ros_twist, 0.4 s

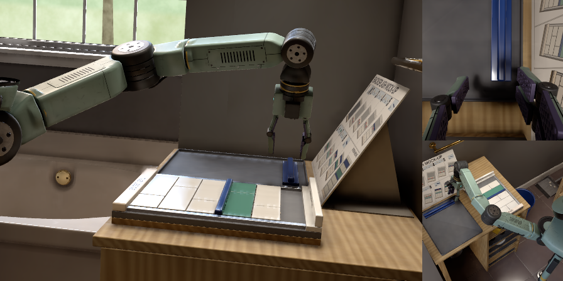R 880 77 98, 11 32 -94, 94 -35 -1, 61. Base. Camera 378 -1171 360, 24 95 -19, 97 -23 7

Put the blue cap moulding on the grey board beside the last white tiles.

twist: {linear: {x: 0.097, y: 0.183, z: -0.017}, angular: {x: 0.00, y: 0.00, z: 0.00}}
gripper: {position: 0.061}
cmd_vel: {linear: {x: 0.000, y: 0.000}, angular: {z: 0.000}}
